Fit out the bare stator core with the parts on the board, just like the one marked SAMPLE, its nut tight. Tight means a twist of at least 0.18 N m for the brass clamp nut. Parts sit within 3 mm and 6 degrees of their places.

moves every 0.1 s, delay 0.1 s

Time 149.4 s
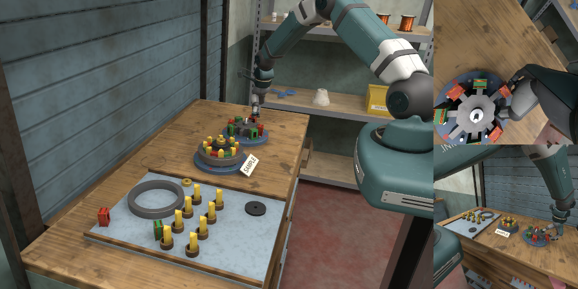C526 R537625561487582445513556582016t517525606i517569607m507544574e578513504

hold
hold
Rm499497491
hold
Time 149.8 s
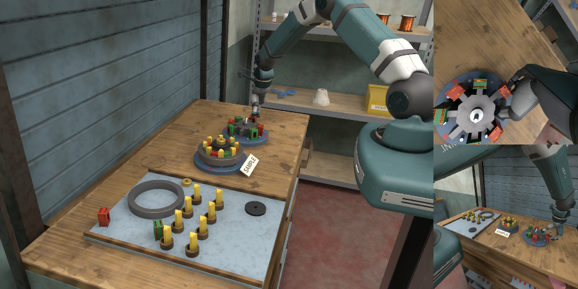C526 R537625561487582445513556582016t517525606i517569607m507544574e578513504

Rm499497491
hold
hold
hold
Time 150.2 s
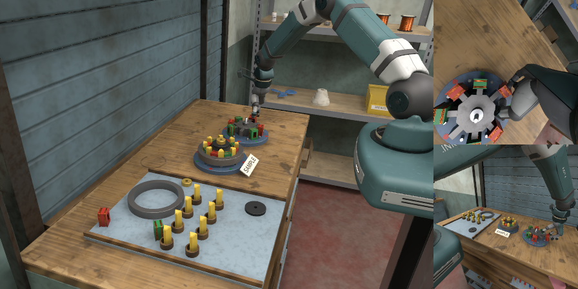C526 R537625561487582445513556582014t517525606i517569607m506540564e578513504

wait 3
R501500501
R501501502
R501501502
R501500502
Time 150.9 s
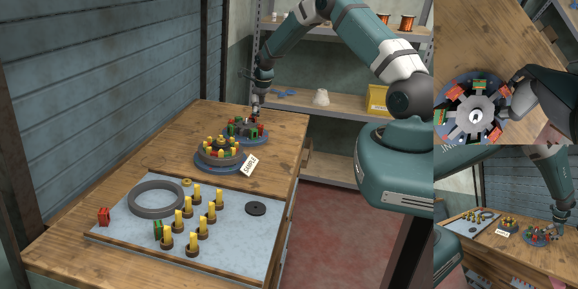C526 R537626562487582445513556582014t517525606i517569607m506540564e578513504

R501500503
R501501503
R501501503
R501500503
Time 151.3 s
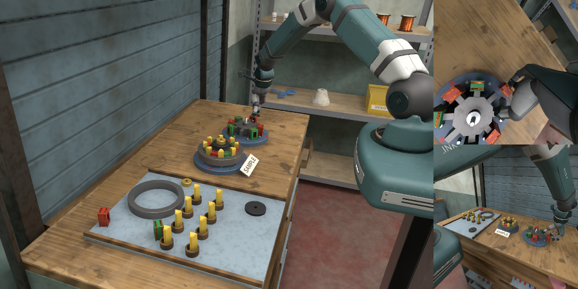C526 R538626563487582445513557582014t517525606i517569607m506540564e578514505

R502500504
R502500504
R502500504
R502500504
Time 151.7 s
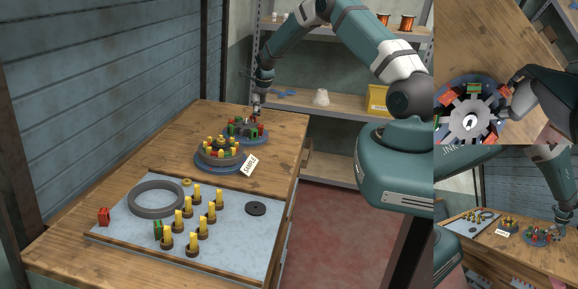C526 R538626564487582445513556582014t517525606i517569607m506540564e579514505

R501500503
hold
hold
hold
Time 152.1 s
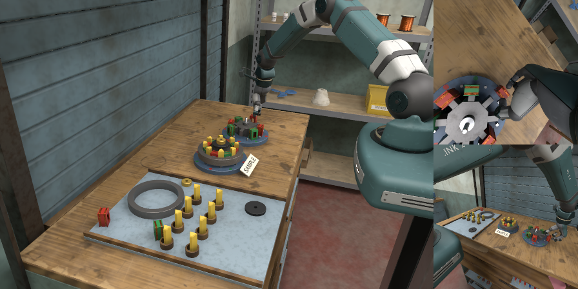C526 R539626565487582445513556582014t517525606i517569607m506540564e579515506

R500495500m501502509
R500489500500501500500
R499483501498504499500
R498481501496506498500m500502504
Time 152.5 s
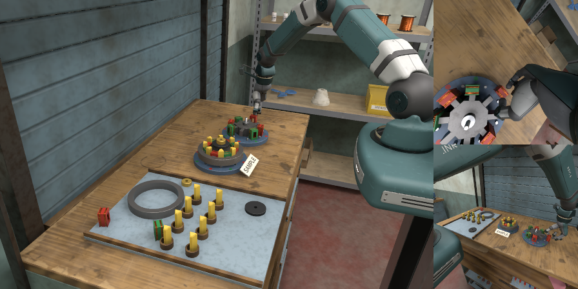C526 R539623565486582445514557581015t517525606i517569607m506542572e579514505

R498483502496507498500
R498488502497505499500
R499493501499503499500m500501500
hold
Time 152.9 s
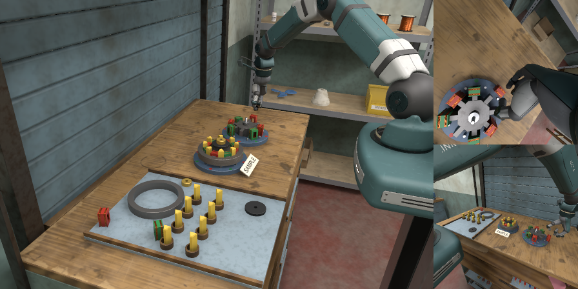C526 R538616566483580442522560577016t517525606i517569607m506543574e579513505

hold
hold
Rt501509505
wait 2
Rt500503504
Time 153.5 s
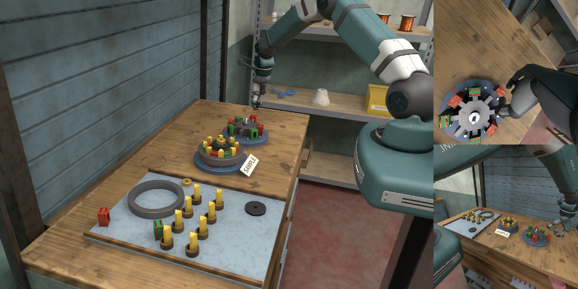C526 R538616566483580442522560577011t518531610i517569607m506544574e579513505

Rt499500504
Rt499499504
Rt499498504
Rt500498503
Rt500497503
Rt500497503
Rt499497503
Rt499497503
R500501499
R500507499
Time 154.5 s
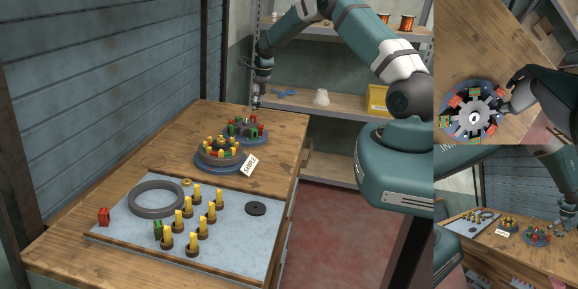C526 R538616566483580442522560577013t516528620i517569607m506544574e579513505

R499513499500501500500
R499516499t500499501
R499516499
R499510497t500501500
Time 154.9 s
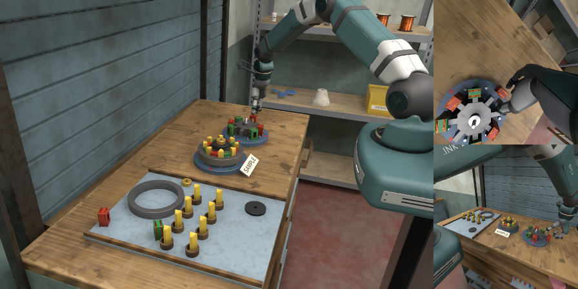C526 R537621566483580442523560577015t516527622i517569607m506544574e579515506

R499505496t500499500
Rt500499500
hold
hold
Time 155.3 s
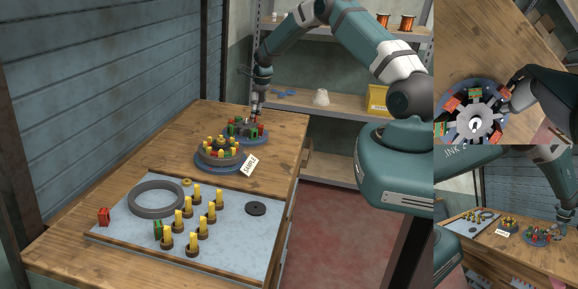C526 R537624564483580443523560577015t516526622i517569607m506544574e578516506

Rt500494500
Rt500511499
Rt501522497
hold
Rt501513498
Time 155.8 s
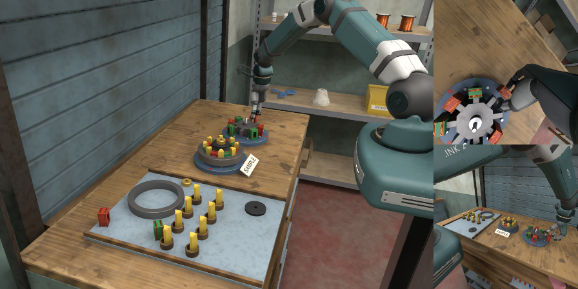C526 R537624565483580443523560577004t516537621i517569607m506544574e578516506

Rt500508498
Rt502505498
hold
Ri500498500
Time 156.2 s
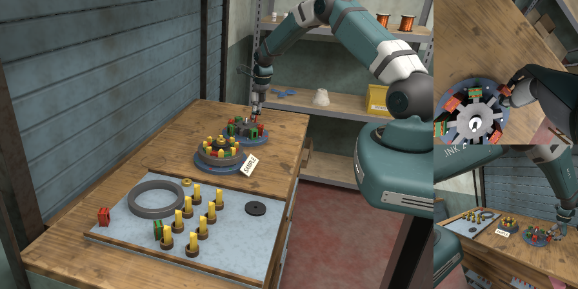C526 R537624565483580443523560577000t516542621i517571607m506544574e578516506

hold
hold
R498498499500498500500
R497496499501496501500
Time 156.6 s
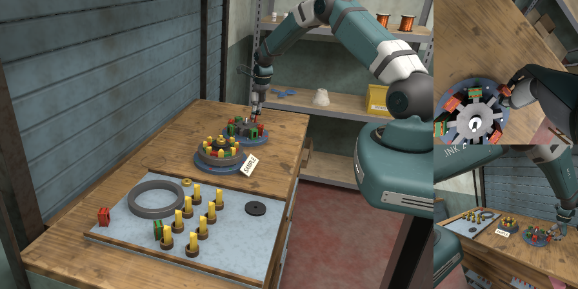C526 R537624564483580443523560577001t517542621i517571607m506544574e578516506

R495494498503493501500
R494494497503492502500
R495496498502494501500
hold
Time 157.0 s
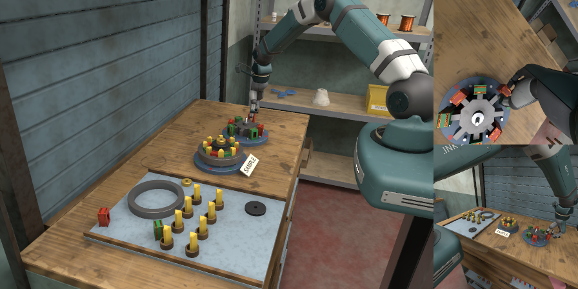C526 R535622563487582444514558581000t517542621i517571608m506544574e578514504

hold
hold
hold
R500502498501502501500
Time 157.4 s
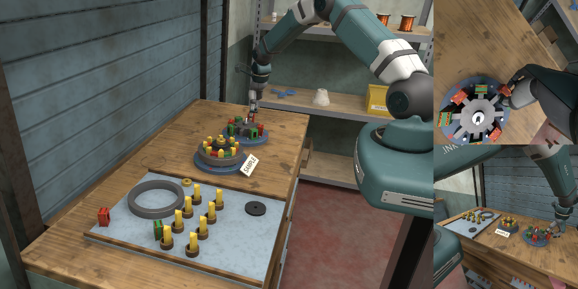C526 R535621564487582444513558581000t517542621i517571608m506544574e578514504

R500504496502503501500
R499503494502502501500
R498502494502502501500
R499502495
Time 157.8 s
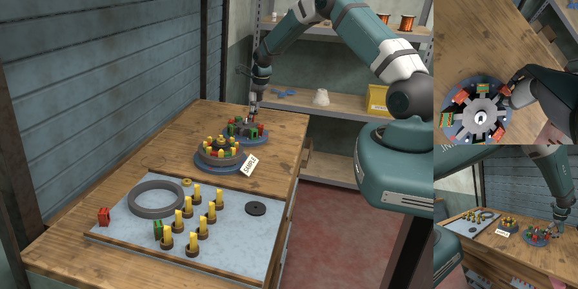C526 R534623562485583446515556582000t517542621i517571608m506544574e578512503

R499501495
R498501495
R498501495t510503499
R498501496t513503498
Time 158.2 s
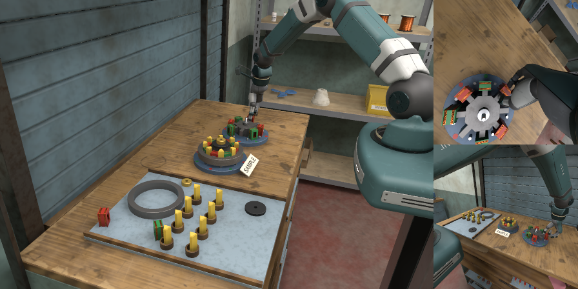C526 R534623560484583447515555582000t518542621i517571607m506544574e577511502

Rt513503498
Rt509502498i500499500
Rt503501499
Rt504492499
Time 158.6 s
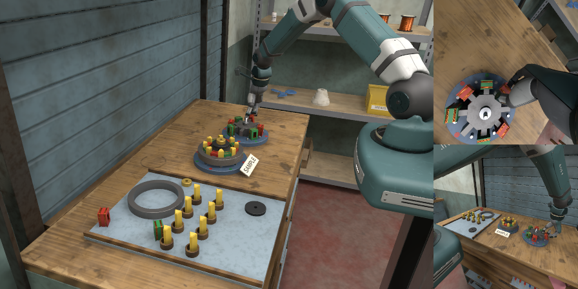C526 R534623559484583447515556582000t531543620i517570608m506544574e577511502

Rt495481502
Rt488483502
Rt488486502
Rt494498501
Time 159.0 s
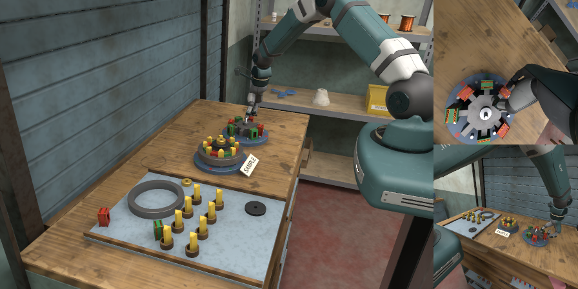C526 R533623559484583447515556582015t525527621i517569608m506544574e577511502

Rt499503501
hold
hold
hold
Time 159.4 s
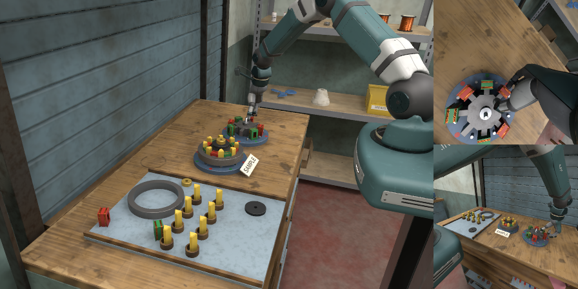C526 R533623559484583447515556582014t522528622i517569608m506544574e577511502

Rt500499500
Rt500501500
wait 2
R501490501t497492495
R500479500500499500500t495490485
R496468494500493500500t495491485
